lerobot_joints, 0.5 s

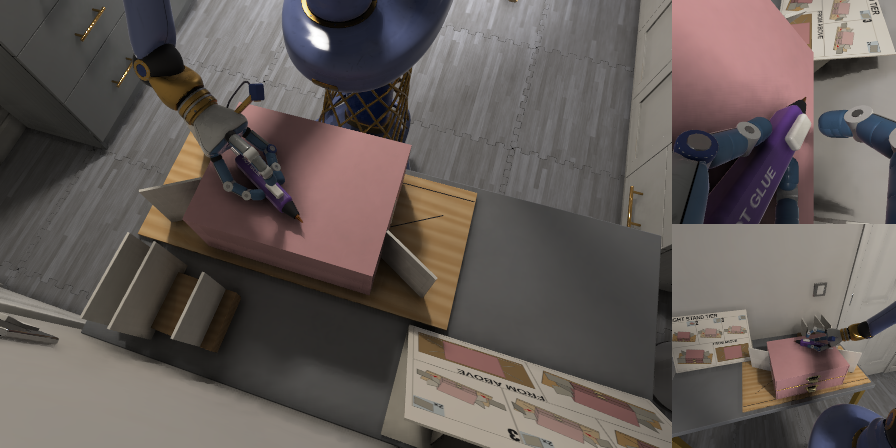R joints 45 41 30 118 66 52 -83, 518 72 184, 31 85 -42, 90 -13 42, 37, tips 0 -19 148, 32 18 140, -19 14 144. Torso joints 577. Base. Camera 756 323 807, -32 -18 -93, -40 92 -4
{"j1.pos": 45.2, "j2.pos": 40.8, "j3.pos": 29.9, "j4.pos": 117.5, "j5.pos": 65.9, "j6.pos": 51.9, "j7.pos": -83.3, "grip.pos": 26, "thumb_x.pos": 0.0, "thumb_y.pos": -19.5, "thumb_z.pos": 148.0, "index_x.pos": 31.8, "index_y.pos": 18.3, "index_z.pos": 139.9, "middle_x.pos": -18.5, "middle_y.pos": 14.3, "middle_z.pos": 144.4, "t1.pos": 577.0, "forward.pos": 0.0, "left.pos": 0.0, "turn_left.pos": 0.0}

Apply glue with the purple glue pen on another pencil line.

{"j1.pos": 46.3, "j2.pos": 37.6, "j3.pos": 29.8, "j4.pos": 117.7, "j5.pos": 64.8, "j6.pos": 54.3, "j7.pos": -80.7, "grip.pos": 30, "thumb_x.pos": 0.0, "thumb_y.pos": -23.4, "thumb_z.pos": 147.5, "index_x.pos": 34.1, "index_y.pos": 19.7, "index_z.pos": 139.9, "middle_x.pos": -22.3, "middle_y.pos": 16.3, "middle_z.pos": 144.0, "t1.pos": 577.0, "forward.pos": 0.0, "left.pos": 0.0, "turn_left.pos": 0.0}
